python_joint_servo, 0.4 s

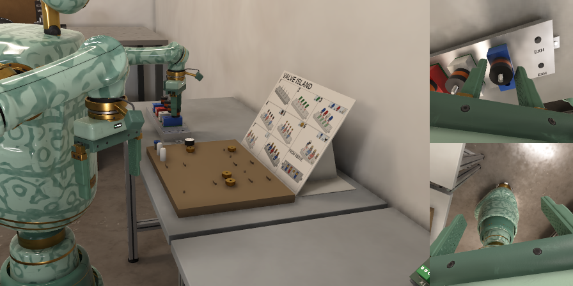R joints 141 86 -111 138 -117 127 -141, 311 -340 182, 0 0 -100, -50 -86 0, 110. L joints 127 109 -114 115 123 -118 39, 303 535 65, 0 0 -100, -15 -99 0, 42. Torso joints 290. Base. Camera 531 -1057 520, -5 94 -34, 100 6 3
right.servo_j([2.468, 1.493, -1.929, 2.411, -2.041, 2.220, -2.462])
right.gripper.move(0.110)
left.servo_j([2.210, 1.902, -1.992, 2.013, 2.140, -2.052, 0.678])
left.gripper.move(0.042)
torso.move(0.290)
base.move(0.000, 0.000, 0.000)

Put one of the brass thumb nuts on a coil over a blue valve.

right.servo_j([2.469, 1.494, -1.929, 2.411, -2.042, 2.222, -2.464])
left.servo_j([2.214, 1.875, -1.891, 2.041, 2.286, -2.198, 0.792])
